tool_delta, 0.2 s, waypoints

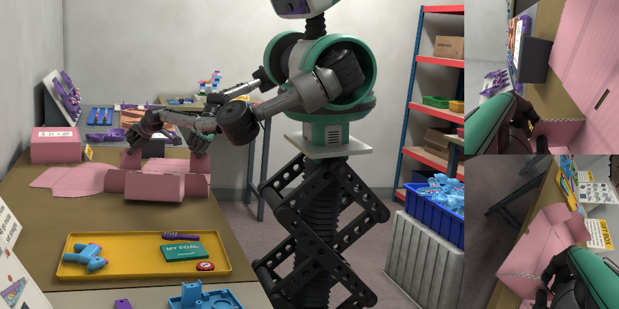R -93 440 1619, -38 93 0, 0 0 -100, 0, tips 18 38 105, 20 52 107, 7 43 72, -10 40 64, -21 39 57. L -323 441 1627, -64 77 1, -1 1 -100, 0, tips 18 -37 105, 20 -51 107, 6 -44 70, -10 -40 63, -21 -40 57. Base. Camera 495, 2 25 97, 100 -6 0

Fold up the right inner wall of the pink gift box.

R497509502499500498500t502515491i503486490m500500497r500500497l501501498 L498515502498500498500t501491497i501507496m500500497r500500498l500500498 B500500500
